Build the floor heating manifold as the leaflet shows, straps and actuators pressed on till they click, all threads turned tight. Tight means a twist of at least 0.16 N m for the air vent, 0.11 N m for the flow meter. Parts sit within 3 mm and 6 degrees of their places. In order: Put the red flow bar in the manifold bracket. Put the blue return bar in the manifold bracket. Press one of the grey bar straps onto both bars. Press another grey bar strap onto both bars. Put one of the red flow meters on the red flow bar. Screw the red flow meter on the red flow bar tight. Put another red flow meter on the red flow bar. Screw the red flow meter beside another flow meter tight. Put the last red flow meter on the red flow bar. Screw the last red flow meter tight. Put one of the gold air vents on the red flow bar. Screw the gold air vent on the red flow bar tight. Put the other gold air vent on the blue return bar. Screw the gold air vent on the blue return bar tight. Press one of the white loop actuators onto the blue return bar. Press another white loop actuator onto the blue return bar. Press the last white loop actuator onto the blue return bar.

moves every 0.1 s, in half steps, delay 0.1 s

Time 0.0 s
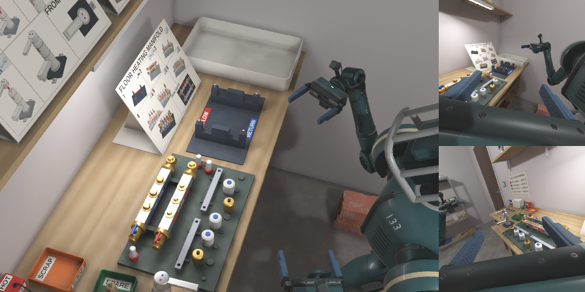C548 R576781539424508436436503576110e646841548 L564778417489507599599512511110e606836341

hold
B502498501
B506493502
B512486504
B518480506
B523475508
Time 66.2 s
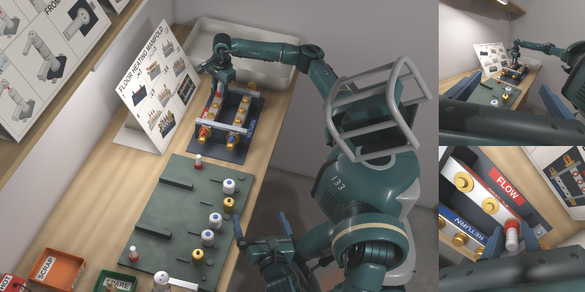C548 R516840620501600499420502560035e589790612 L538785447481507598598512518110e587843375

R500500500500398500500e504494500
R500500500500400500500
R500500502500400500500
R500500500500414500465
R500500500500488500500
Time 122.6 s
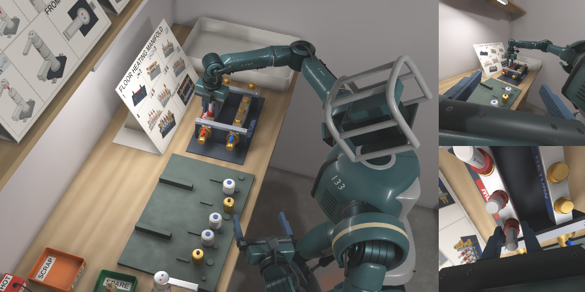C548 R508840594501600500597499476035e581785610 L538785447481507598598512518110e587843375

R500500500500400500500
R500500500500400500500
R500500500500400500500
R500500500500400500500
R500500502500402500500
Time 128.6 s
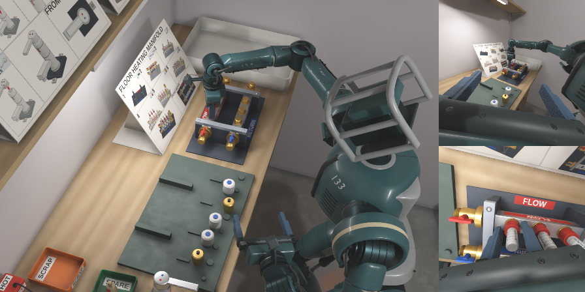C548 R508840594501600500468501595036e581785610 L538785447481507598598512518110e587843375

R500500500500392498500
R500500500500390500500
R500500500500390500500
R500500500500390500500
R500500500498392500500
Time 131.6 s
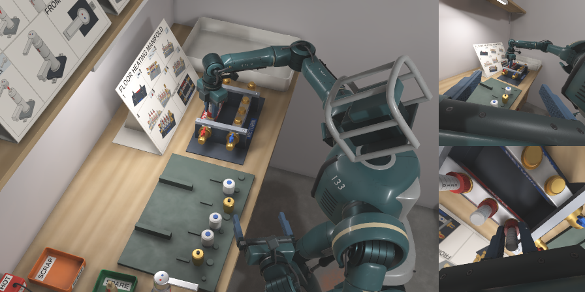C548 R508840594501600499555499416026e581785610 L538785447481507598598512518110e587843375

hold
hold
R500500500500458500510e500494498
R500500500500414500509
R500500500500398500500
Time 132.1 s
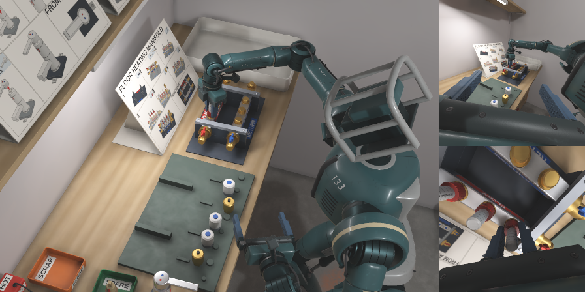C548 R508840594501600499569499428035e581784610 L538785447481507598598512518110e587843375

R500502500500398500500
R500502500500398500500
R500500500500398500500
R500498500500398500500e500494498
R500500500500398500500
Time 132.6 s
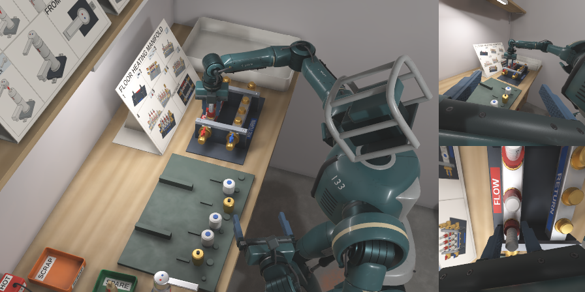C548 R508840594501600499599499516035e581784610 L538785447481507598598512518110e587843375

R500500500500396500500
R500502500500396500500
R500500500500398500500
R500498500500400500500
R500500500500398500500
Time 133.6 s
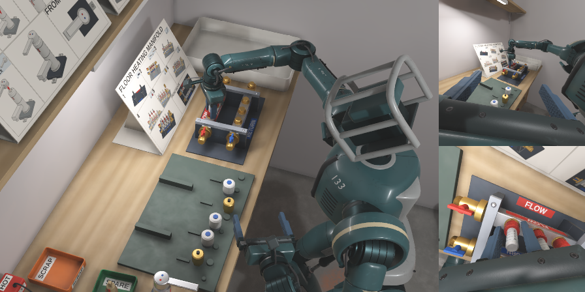C548 R508840594501600500449501586035e581784610 L538785447481507598598512518110e587843375

R500500500500396498500
R500500500500398500500
R500500500498398500500
R500500500498398500500e500494500 Le498500500
R500500500500398500500
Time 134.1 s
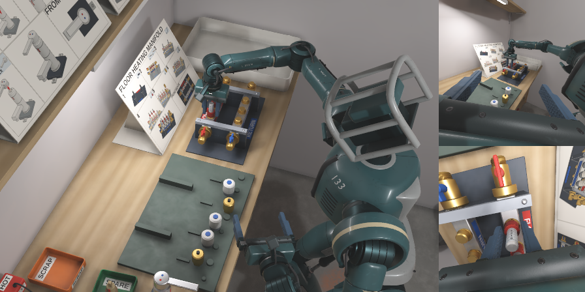C548 R508840594502600499400502505035e581784610 L538785447481507598598512518110e587843375

R500500500500412500465
R500500500500484500500
R500500500500564500491
R500500500500600500500
R500500500500608500500
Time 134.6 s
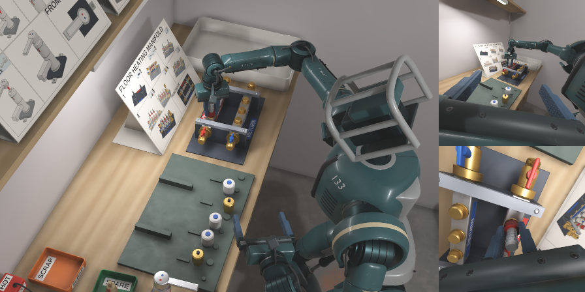C548 R508840594501600499400501492026e581785610 L538785447481507598598512518110e587843375

R500500500502608500500
R500500500502606500500e500494500 Le498500500
R500500500500606500500
R500500500500606500500
R500500500500606500500
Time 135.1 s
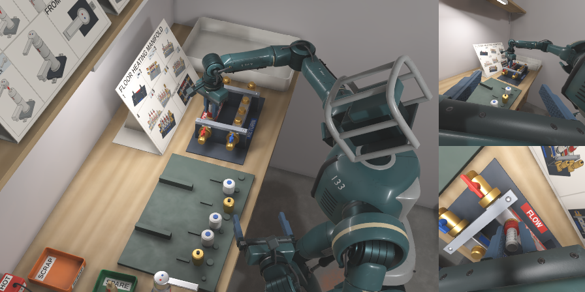C548 R508840594502600499441501581026e581784610 L538785447481507598598512518110e587843375

R500500500500606500500
R500500500502606500500
R500500500502606500500e500494500 Le500502500
R500500500502606500500
R500500500502606500500
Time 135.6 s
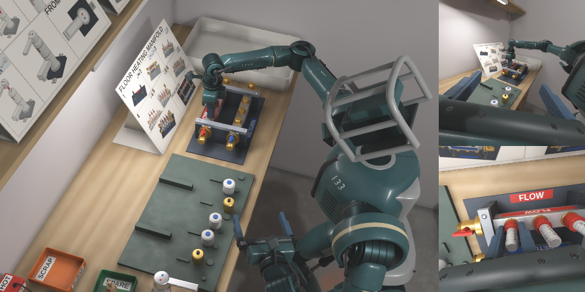C548 R508840594501600499537500593026e581784610 L538785447481507598598512518110e587843375

R500500500502606500500
R500500500502606500500
R500500500502606500500
R500500500500606500500
R500500500500608500500e500494498
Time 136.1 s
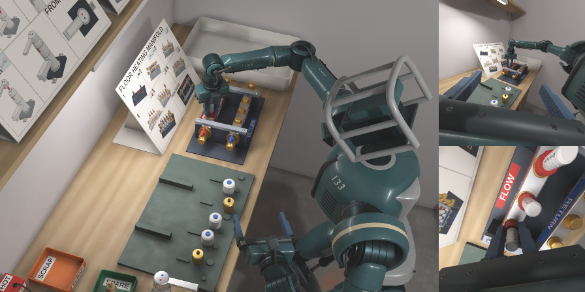C548 R508840594501600500598499519026e581785610 L538785447481507598598512518110e587843375

R500500500500602500500
R500500500500578500500
R500500500500554500500
R500500500500528500500
hold
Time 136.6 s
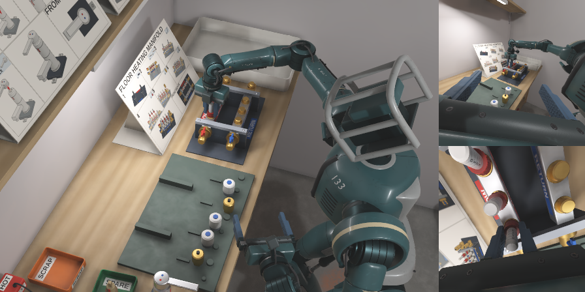C548 R508840594501600500587499450026e581784610 L538785447481507598598512518110e587843375

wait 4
R502502502
hold
hold
R500502502500516498500
R500502502500528500500
R500500500500520500500
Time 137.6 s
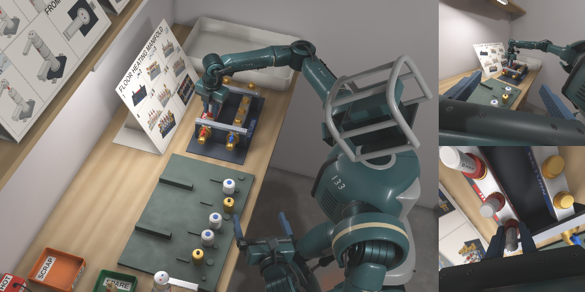C548 R508840594501600500584498445026e581784610 L538785447481507598598512518110e587843375

hold
hold
R500500500500502500510
hold
hold
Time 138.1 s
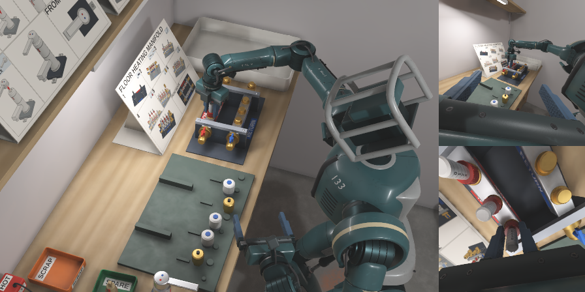C548 R509840594502600500579499439035e581784610 L538785447481507598598512518110e587843375

hold
R500496500
R500472500
R498446496500498500516
R499432474500478500500
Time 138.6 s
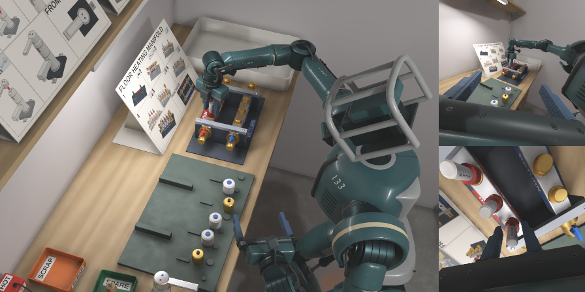C548 R508834594501600500579499439038e581783610 L538785447481507598598512518110e587843375

R498436445500456500500
R495460417500442500500e469484485
R494490401500438500500e466488482
R495506393500438500500e460490478
R497514389500438498500e455494473
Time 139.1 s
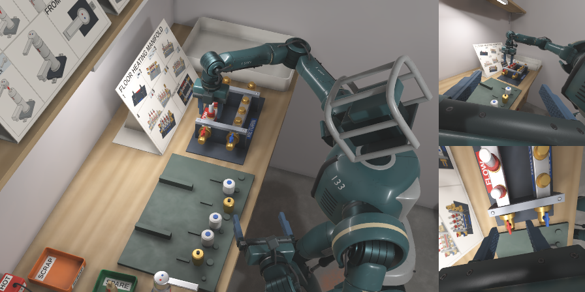C548 R507826571501600500599499486052e573779605 L538785447481507598598512518110e587843375

R495514391500436500500e449504469
R495516391498436500500e446502462
R495516391498438500500
R495514393500438500500
R495514393500438500500
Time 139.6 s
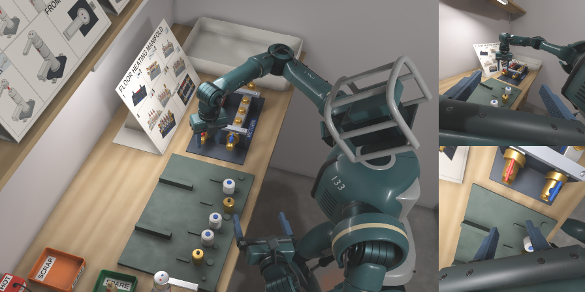C548 R506830541501600500589498546052e558779594 L538785447481507598598512518110e587843375

R495514393498438500500
R495514391498438500500
R495514393500438500500
R495514393500438500500
R495514393498438500500
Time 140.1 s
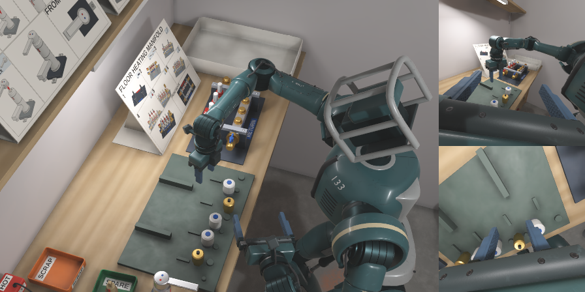C548 R504834511502600501547499588052e543781575 L538785447481507598598512518110e587843375

R495516391498436500500
R495514391500436500500
R495514393500438502500
R495514393498438502500
R495514395498438500500
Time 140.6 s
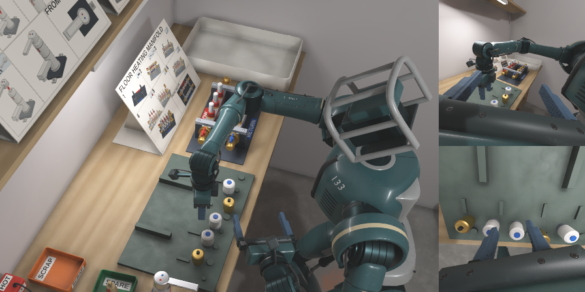C548 R503838484502600500495500600052e535783554 L538785447481507598598512518110e587843375

R495514397500440500500
R496514407500446500500
R498514421498452502500
R498520445498464502500
R498524466500474500500
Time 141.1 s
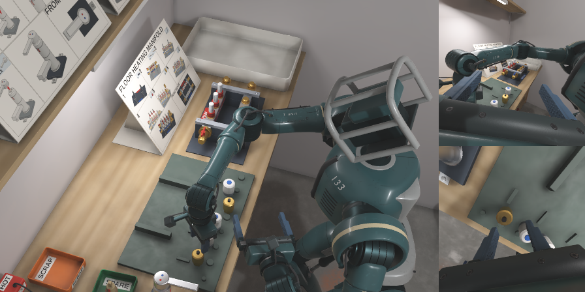C548 R502843458502600500444501583052e534786525 L538785447481507598598512518110e587843375

R498516484500484500500
hold
hold
R500500500
R500502500
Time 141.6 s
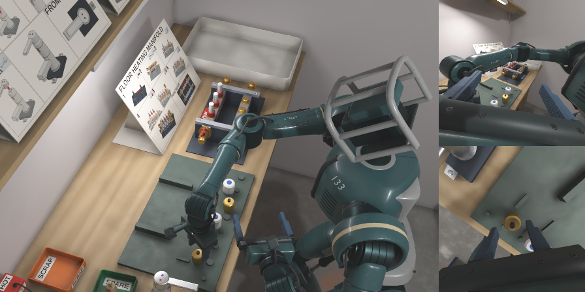C548 R502845456502600500438501579052e534787523 L538785447481507598598512518110e587843375

R500518500
R498534502498502500500
R498540500
R498538500
R500530500
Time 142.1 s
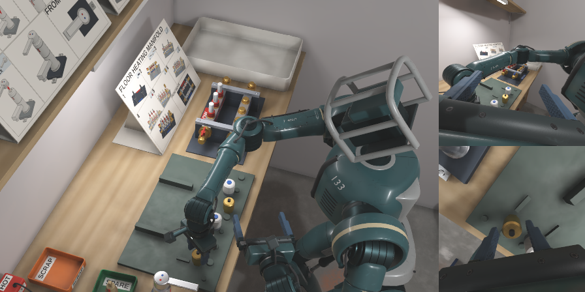C548 R502853456503600499439502579052e535791523 L538785447481507598598512518110e587843375

R500522500
R500512500
hold
hold
R500500502500500500460
R500500502500500500460
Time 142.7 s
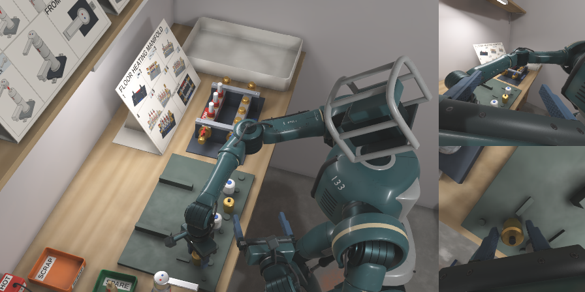C548 R502856456502600499439502579051e535793523 L538785447481507598598512518110e587843375

R500500500500500500460
R500500500500500500460
R500500500500500500465
hold
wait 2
R500472502500496500500
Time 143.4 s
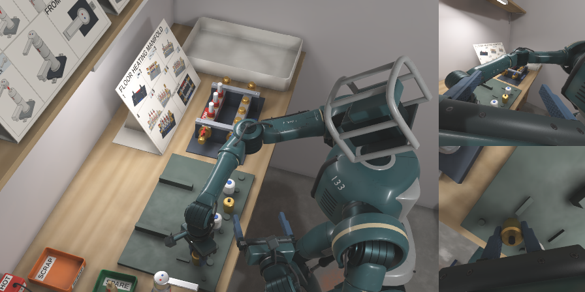C548 R502856456502600499439502579035e535793523 L538785447481507598598512518110e587843375

R501442508500492500500
R503422526500484500500
R505418547500478500500
R507426571500476500500
R509440587500476500500
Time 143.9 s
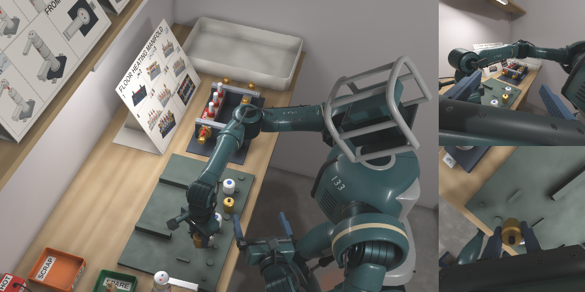C548 R503837466502600499427502568035e533783535 L538785447481507598598512518110e587843375

R512456598500476498500
R511464604502474498500
R511474606500474500500
R513480606500476500500
R513484608500476498500
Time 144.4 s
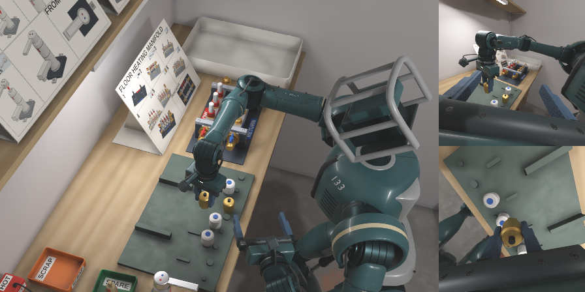C548 R506828494501600499413501549035e537779562 L538785447481507598598512518110e587843375

R511486608502474498500
R511488608502474500500
R511488606500476500500
R511488608500476498500
R513488608500476498500e559494572
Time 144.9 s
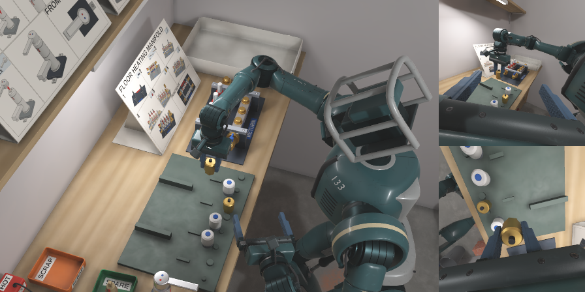C548 R509824524501600499404502527035e550780586 L538785447481507598598512518110e587843375

R513488606500476500500
R511488606502474500500
R511488608502474500500
R511488608500476500500
R511488606500476500500
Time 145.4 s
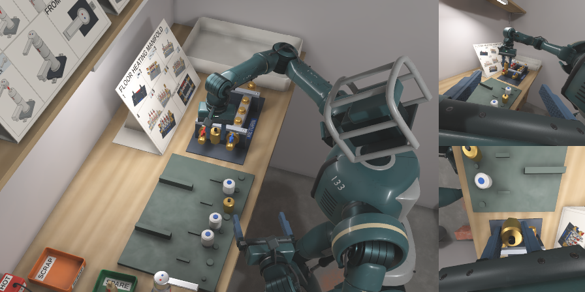C548 R512821554501600499400501503035e568780602 L538785447481507598598512518110e587843375

R511488608502474500500
R511488608502474500500
R513488606500476500500
R513488606500476500500
R511488608500474500500
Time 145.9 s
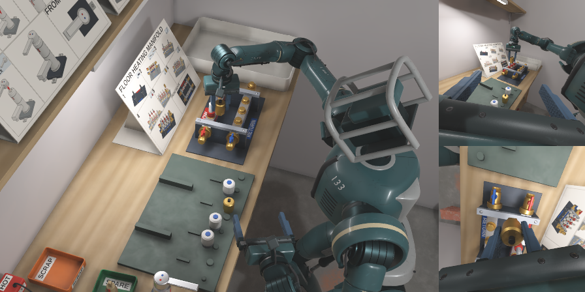C548 R516818583501600499402501480035e583782610 L538785447481507598598512518110e587843375

R511488608502474498500e535494512
R511490606502474500500
R511492606500474500500
R511496608500474500500
R511502606502476500500
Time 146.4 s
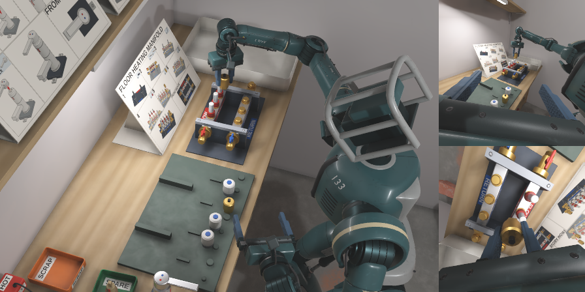C548 R519816610501600498409500459035e590781613 L538785447481507598598512518110e587843375

R511510606502476500500
R512522602502474500500
R510534596502474500500
R506546575502478500500
R503556553502482500500
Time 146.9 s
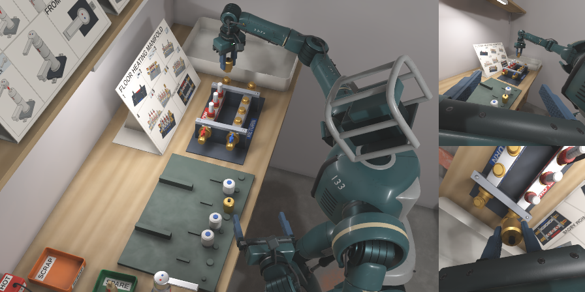C548 R523823639501600498422500438035e591783613 L538785447481507598598512518110e587843375

R501554528500484500500
R501544510500488500500
R500524502
R500508500
hold
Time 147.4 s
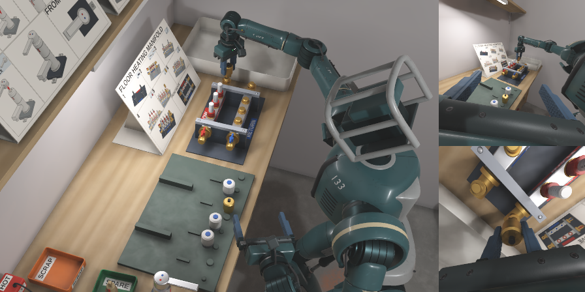C548 R523833643501600499427500431035e590785613 L538785447481507598598512518110e587843375

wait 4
R498498498
hold
R498498500500498500500
R500498500
hold
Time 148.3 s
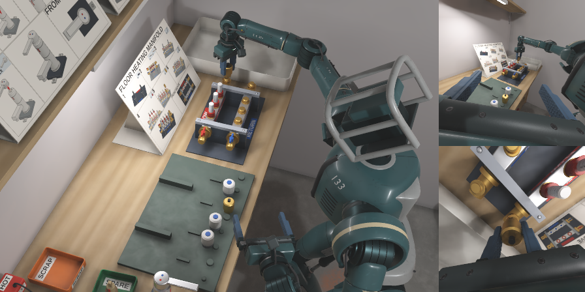C548 R523833643501600499428500431035e590785613 L538785447481507598598512518110e587843375

R500502500
R496510502
R496514500
R498514500502498500500
R500512500
R500510500
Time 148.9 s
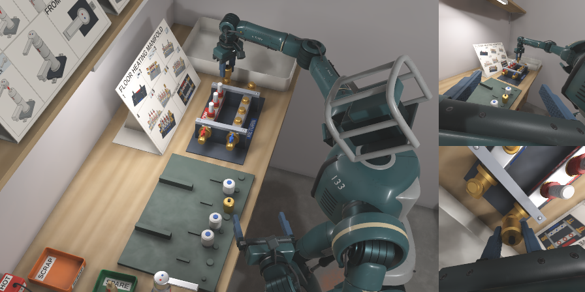C548 R522836643501600499428500430035e590785613 L538785447481507598598512518110e587843375

R500506500
hold
hold
R500502500500544500505
R500502500500590500500
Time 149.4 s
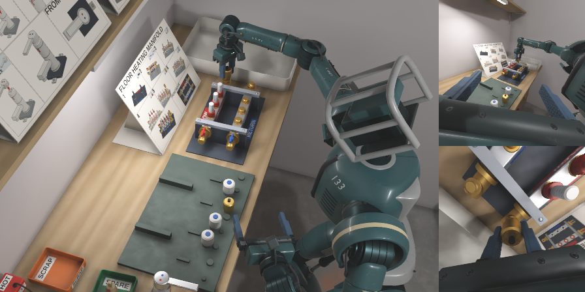C548 R522837643501600499425500434035e590786613 L538785447481507598598512518110e587843375

R500502500500604500500
R500502500500604500500e504496502
R500502500500604500500
R500502500500606500500
R500502500500606500500
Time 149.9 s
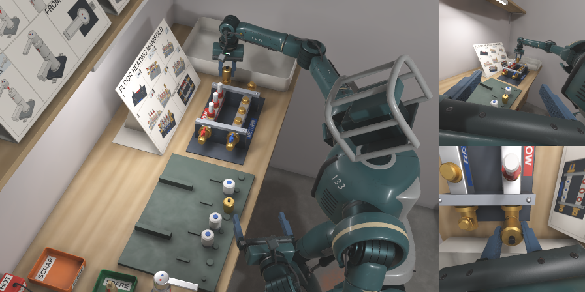C548 R522837643501600499403501525035e590785613 L538785447481507598598512518110e587843375

R500502500500604500500
R500502500502604500500
R500502500502606500500
R500502500500606500500
R500502500500604500500
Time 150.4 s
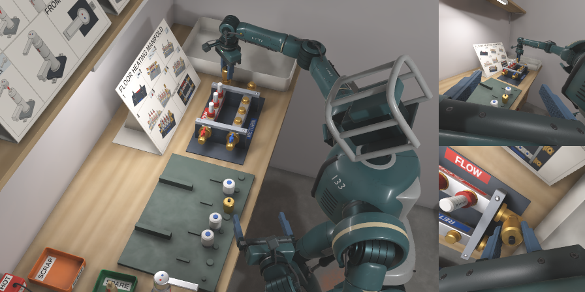C548 R522837643501600499469501595035e590786613 L538785447481507598598512518110e587843375

R500502500502604500500e502494500 Le498500500
R500502500502606500500
R500502500502606500500
R500502502502604500500
R500502502502604500500
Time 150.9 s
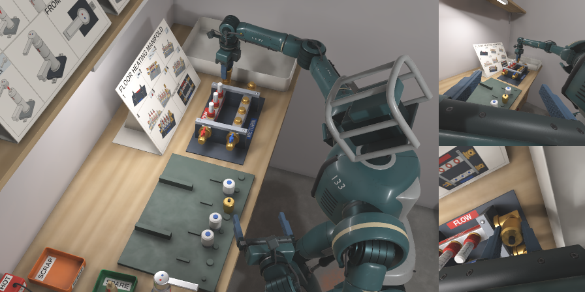C548 R522837643501600499563500578035e590785613 L538785447481507598598512518110e587843375

R500502502502604500500
R500502502502606500500
R500502502502606500500
R500502502500604500500
R500502502500606500500
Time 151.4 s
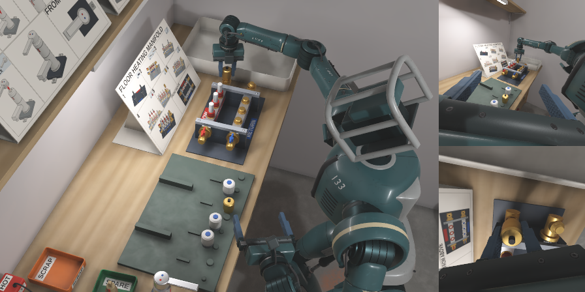C548 R522837643501600499600499500035e590786613 L538785447481507598598512518110e587843375

R500502500500606500500
R500502500500604500500e502494500 Le498500500
R500502500500604500500
R500502502500604500500
R500502500500606500500
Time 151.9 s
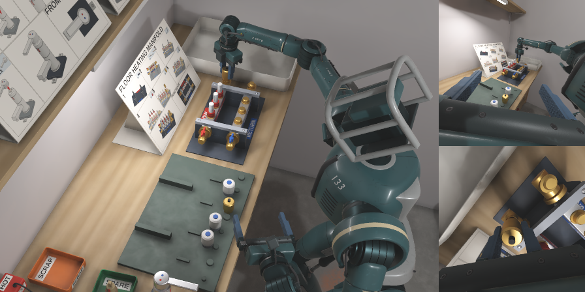C548 R522837643501600499546499411035e590786613 L538785447481507598598512518110e587843375

R500502500500590500500
R500502500500514500500
R500502500500434500510
R500502500500398500509
R500500500500392500500
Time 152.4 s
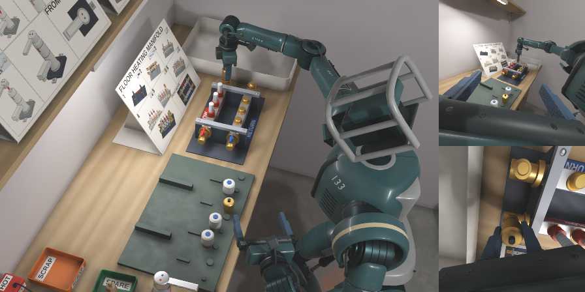C548 R522837643501600499534499406044e590786613 L538785447481507598598512518110e587843375

R500498500500390500500
R500500500500390500500
R500500500500392500500
R500500500500392500500e502494502
R500500500500390500500
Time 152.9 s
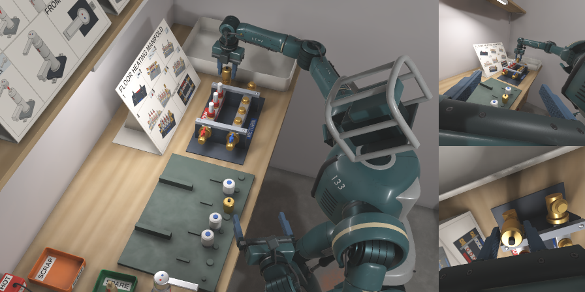C548 R522837643501600499598499481044e590786613 L538785447481507598598512518110e587843375

R500498500500390500500
R500500500500390500500
R500500500500392500500
R500500500500390500500
R500500500500390500500
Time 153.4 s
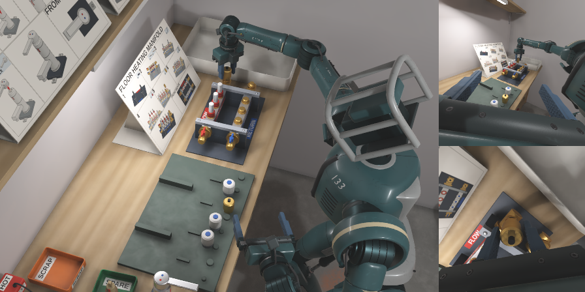C548 R522837643501600499566500575044e590786613 L538785447481507598598512518110e587843375

R500500500500390500500
R500500500500392500500
R500500500500392500500
R500500500500392500500
R500500500500392500500e500492500 Le498500500
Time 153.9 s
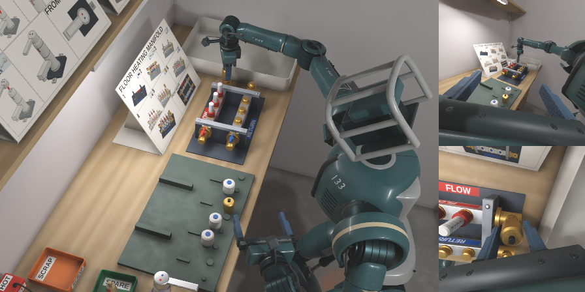C548 R522837643501600499469501595044e590786613 L538785447481507598598512518110e587843375

R500500500500392500500
R500498500500390500500
R500500500500390500500
R500500502500390500500
R500500502500406500460
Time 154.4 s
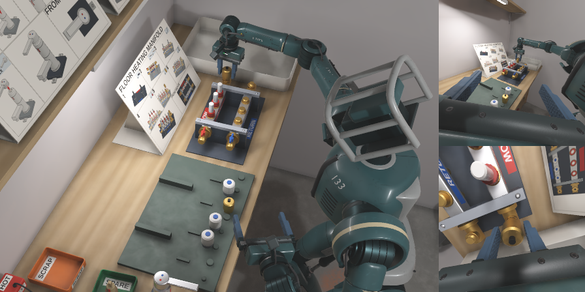C548 R522837643500600499402501521044e590785613 L538785447481507598598512518110e587843375

R500500500500484500460
R500500500500566500487
R500500500500602500500
R500500500500608500500
R500500500500610500500
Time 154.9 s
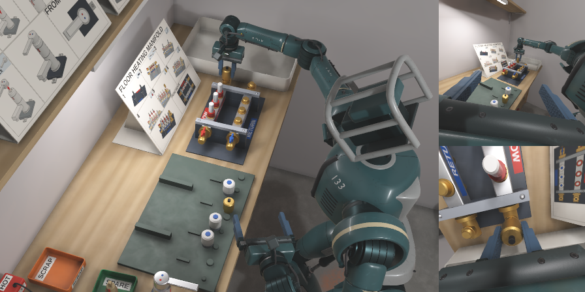C548 R522837643501600499411501546035e590786613 L538785447481507598598512518110e587843375

R500500500500610500500
R500500500500610500500
R500500500500610500500e500494500 Le498500500
R498500500500610500500
R498500500500610500500
